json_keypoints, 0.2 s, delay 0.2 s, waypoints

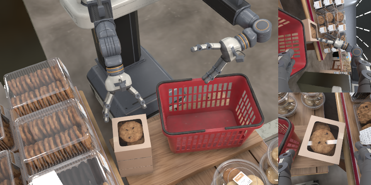R 650 -352 313, 48 -13 -87, -14 -99 8, 126, tips 0 -75 146, 12 74 147, -12 74 147. L 690 -48 413, -16 -94 -29, -27 -24 93, 126, tips 0 75 145, 12 -74 147, -12 -74 147. Camera 1309 -607 1256, -58 28 -77, 51 86 -7
{"right": {"points": [592.2, -336.2, 416.7, 660.0, -280.2, 307.1, 639.8, -424.4, 318.2], "thumb": [0.0, -74.9, 145.6], "index": [11.5, 73.6, 146.7], "middle": [-11.5, 73.6, 146.7]}, "left": {"points": [709.3, 65.6, 447.6, 669.5, -65.0, 480.7, 709.7, -30.0, 344.7], "thumb": [0.0, 75.2, 145.4], "index": [11.5, -74.1, 146.5], "middle": [-11.5, -74.1, 146.5]}}

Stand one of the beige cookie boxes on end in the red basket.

{"right": {"points": [609.0, -331.0, 403.1, 688.1, -283.2, 297.2, 645.2, -422.7, 303.0]}, "left": {"points": [709.7, 66.4, 446.3, 669.8, -64.2, 479.0, 711.1, -29.1, 343.3]}}
